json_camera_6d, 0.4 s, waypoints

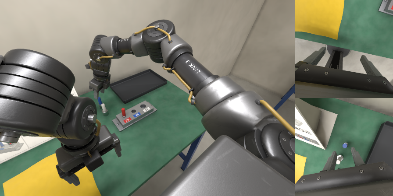R -262 -23 721, -31 63 71, 35 -62 70, 44. L -135 186 365, 0 74 67, 79 -41 45, 110. Base. Camera 587, 0 -74 -67
{"right": {"position": [-0.262, -0.023, 0.721], "rotation": [-0.885, -0.465, 0.031, 0.352, -0.623, 0.699], "gripper": 0.044}, "left": {"position": [-0.135, 0.186, 0.365], "rotation": [-0.607, -0.532, 0.590, 0.794, -0.406, 0.452], "gripper": 0.110}, "base": [0.000, 0.000, 0.000]}

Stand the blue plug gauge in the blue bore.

{"right": {"position": [-0.279, -0.028, 0.732], "rotation": [-0.857, -0.516, 0.013, 0.384, -0.621, 0.683], "gripper": 0.044}, "left": {"position": [-0.135, 0.187, 0.365], "rotation": [-0.607, -0.532, 0.590, 0.795, -0.406, 0.451], "gripper": 0.110}, "base": [0.000, 0.000, 0.000]}
